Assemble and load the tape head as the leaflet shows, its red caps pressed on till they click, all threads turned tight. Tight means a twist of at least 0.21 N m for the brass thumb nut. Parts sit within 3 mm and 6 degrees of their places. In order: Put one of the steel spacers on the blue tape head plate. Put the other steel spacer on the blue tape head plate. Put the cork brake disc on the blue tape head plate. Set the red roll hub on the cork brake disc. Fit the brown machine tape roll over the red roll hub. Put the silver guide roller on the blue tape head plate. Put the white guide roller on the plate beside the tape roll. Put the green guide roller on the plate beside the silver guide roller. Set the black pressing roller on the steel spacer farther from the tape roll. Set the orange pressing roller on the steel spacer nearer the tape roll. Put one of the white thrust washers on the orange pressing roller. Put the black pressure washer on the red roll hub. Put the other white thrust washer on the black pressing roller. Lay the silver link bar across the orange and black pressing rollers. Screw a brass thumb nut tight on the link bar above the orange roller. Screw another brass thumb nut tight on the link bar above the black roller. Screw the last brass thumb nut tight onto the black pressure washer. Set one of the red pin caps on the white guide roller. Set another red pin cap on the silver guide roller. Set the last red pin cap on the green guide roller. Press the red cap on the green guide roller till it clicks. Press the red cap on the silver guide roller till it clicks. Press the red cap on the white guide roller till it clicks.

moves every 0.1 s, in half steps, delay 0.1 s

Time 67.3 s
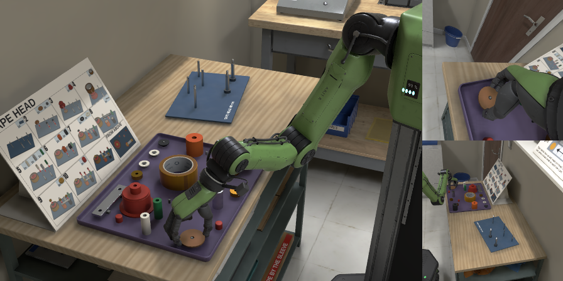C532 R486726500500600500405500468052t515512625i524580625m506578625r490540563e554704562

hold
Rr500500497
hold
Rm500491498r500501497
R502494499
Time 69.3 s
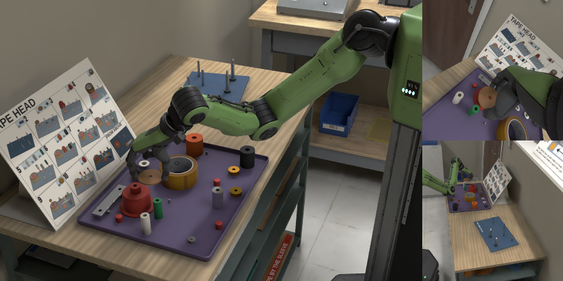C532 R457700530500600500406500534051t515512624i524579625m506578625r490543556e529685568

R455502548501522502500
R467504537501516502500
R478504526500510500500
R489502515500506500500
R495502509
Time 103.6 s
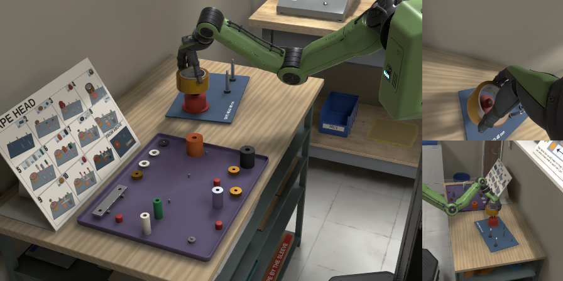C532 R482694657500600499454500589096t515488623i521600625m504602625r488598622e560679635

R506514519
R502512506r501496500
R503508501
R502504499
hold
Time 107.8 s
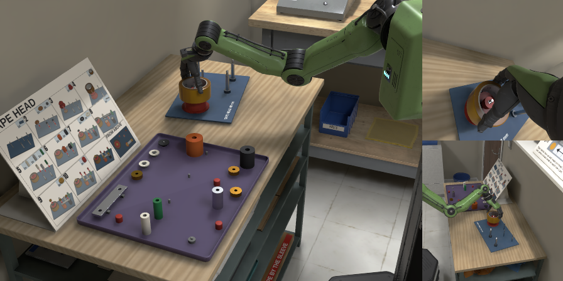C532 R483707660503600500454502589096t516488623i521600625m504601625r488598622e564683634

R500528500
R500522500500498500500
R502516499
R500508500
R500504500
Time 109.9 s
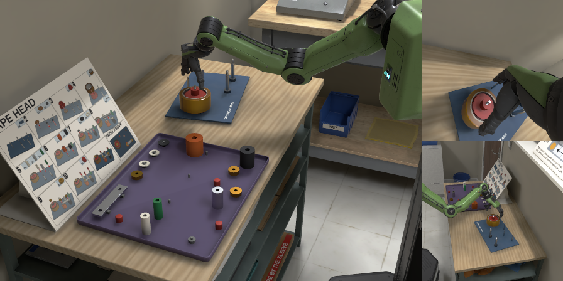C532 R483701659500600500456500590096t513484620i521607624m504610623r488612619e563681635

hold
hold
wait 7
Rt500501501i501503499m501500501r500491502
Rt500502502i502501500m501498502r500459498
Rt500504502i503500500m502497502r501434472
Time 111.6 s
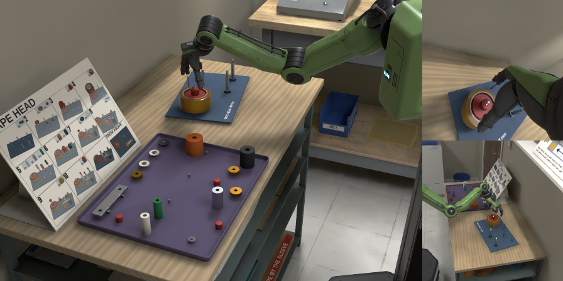C532 R483701659500600500456500590096t515488623i524606624m506606626r490540571e563681635

R500500494500498500500t500513501i500492501m500492500r500501496
R502496484500496500500t500516501i500488501m500488500
R506494467500492500500t500514501i500487501m500489500r500500499
R511494451500488500500t500512500i500489500m500489500
R514494432500480500500t500514500i500489500m500488500
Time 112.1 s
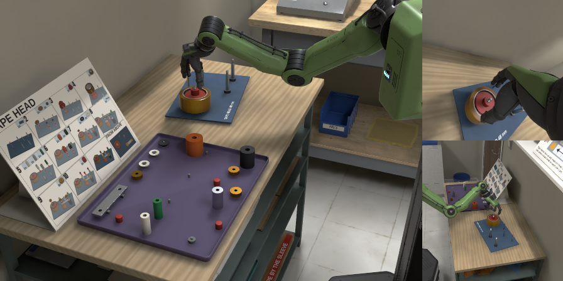C532 R484700653500600500451500587071t515506625i524590626m506593626r490540566e564683634

R515494414500472500500t500513500i500490500m500488500
R517496403500468500500t500510500i500489500m500488500
R518496398499464498500t500502500i500490500m500489500
R517498401499462498500t500502500i500495500m500494500
R518500405500462500500t500499500m500499500
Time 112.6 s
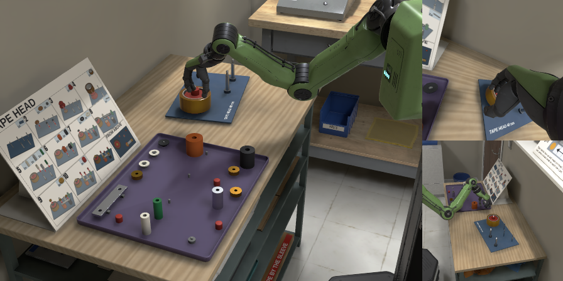C532 R489699626500600500425500566041t515518625i524575626m506575626r490540566e567692624

R516498410498462501500t500506499i500496499m500498499r500500499
R516498410499462498500t500502500i500498500m500498500r500500499
R515500412499462498500t500504499i500497499m500497499
R515502412498462501500t500499500i500501500m500499500r500500501
R515500414498462501500r500500501
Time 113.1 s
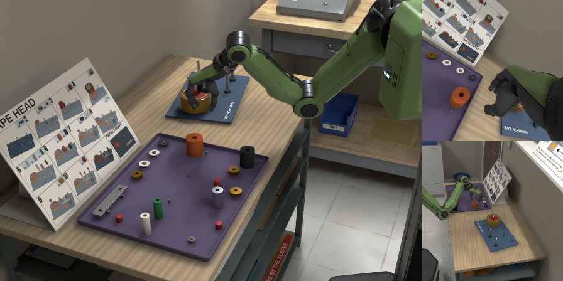C532 R493699605500600500408500538035t515522624i524572625m506572625r490540566e570699611

R516500416500462500500
R514500417499462498500
R514502417499462498500
R514502417498462501500
R516502416498464501500
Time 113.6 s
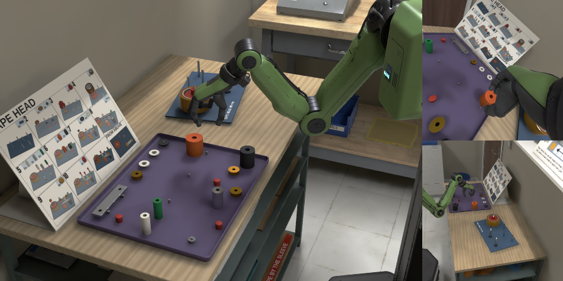C532 R498699581500600500400500500037t515521624i524573625m506573625r490540566e571703594

R515502419498464501500
R514502421500464500500
R513502430500468500500
R511502446500474500500
R509504462499482498500
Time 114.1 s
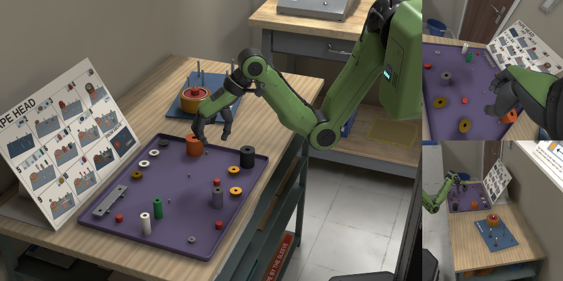C532 R501700564500600500404500473037t515521624i524573625m506573625r490540566e574703578

R506504476499490498500
R501502487
R500502494500498500500
hold
R502500499
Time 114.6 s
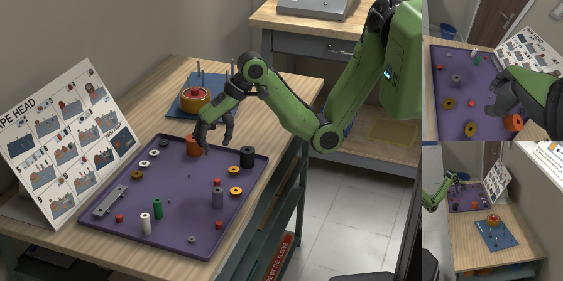C532 R501701561500600500405500468037t515521624i524573625m506573625r490540566e574703575

hold
B500500505
B500500519
R499500498 B500500537
R499500496500500500500 B500500552
B500500557
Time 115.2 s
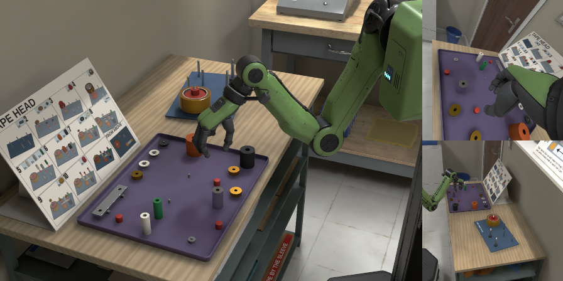C532 R501701548500600500409500459037t515521624i524573625m506573625r490540566e572703569

B500500551
B500500536
B500500516
R501500504
hold
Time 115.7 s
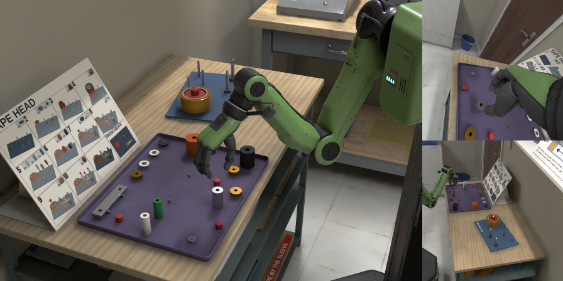C532 R502701533500600500414500449037t515521624i524573625m506573625r490540566e571703562

R500500500
hold
hold
hold
R499510498
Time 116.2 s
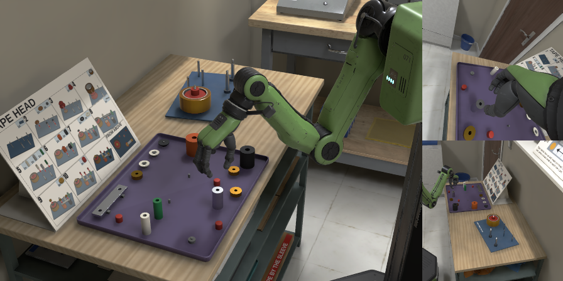C532 R502701533500600500414500450037t515521624i524573625m506573625r490540566e571703562

R499524496
R499540496
R499552496
R499558498
R502554499500502500500
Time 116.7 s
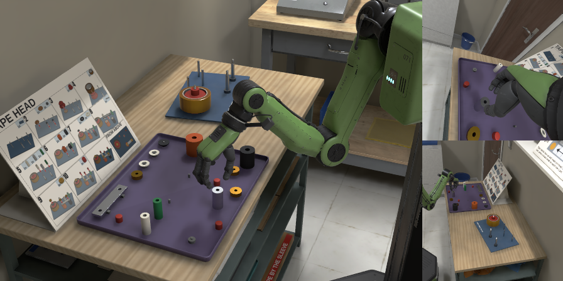C532 R502712532500600500414500450037t515521624i524573625m506573625r490540566e577706564

R501540502
R500526500
R500514500
R500508500
R500502500
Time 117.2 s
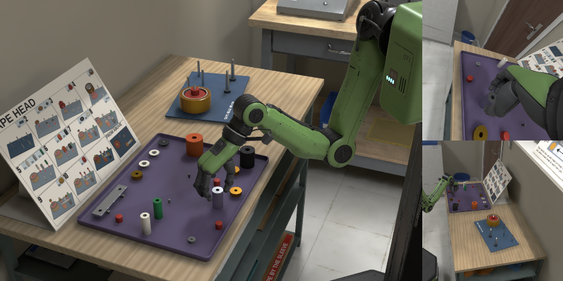C532 R502718532501600500413501450037t515521624i524573625m506572625r490540566e580708565

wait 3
Rt500503500i500496500m500496500
Rt500504500i500495500m500495500
Rt500504500i500495500m500495500
Rt500503500i500495500m500495500
Rt500503500i500495500m500495500
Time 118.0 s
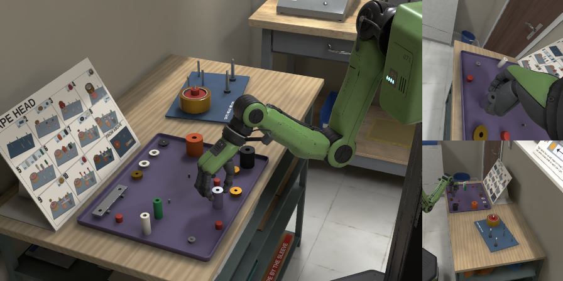C532 R502718532500600500413500450028t515525624i524568625m506567625r490540566e580708565

Rt500503500i500495500m500495500
Rt500499500i500495500m500498500
Rt500503499i500499499
Rt501512497i499496498m500496498r500500497
Rt502520495i499494498m500492497
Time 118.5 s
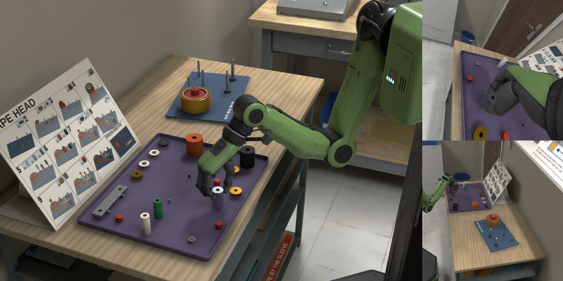C532 R502718532500600500413500450023t515525624i524563625m506563625r490540566e580708565

Rt501520494i499492497m499491496r500500497
Rt501519495i499490497r500500497
Rm499490496r500500497
Rr500500497
Rr500500497
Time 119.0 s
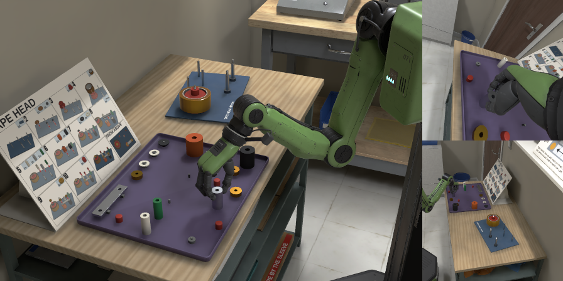C532 R502718532500600500413501450020t515528624i524563625m505563625r490540561e580708565

R500498500
R500490500r500501497
R500476500
R500460500
R497444503t503518494r500501499
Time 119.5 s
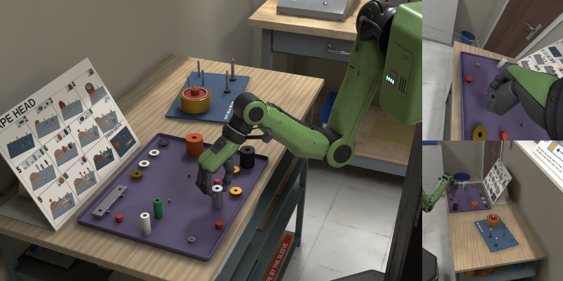C532 R502715532501600500413500450020t515528624i525563625m505563625r490541557e578707564

R487432522501510502500
R476430542500520500500
R470440559500530500500t502518495r500501499
R466452567500534500500
R466464572500536500500
